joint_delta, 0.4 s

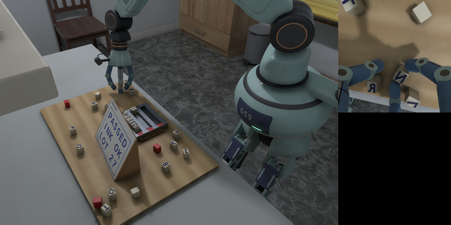R joints 53 47 89 30 45 39, 365 -407 843, 19 17 -97, -38 -89 -24, 35, tips 0 -26 146, 22 13 147, -22 13 147. Torso joints 281. Base. Camera 723 435 1429, -45 -64 -62, -82 58 0

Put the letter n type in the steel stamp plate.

R500500500500500500492t500500500i495497500m506496500 B500500500
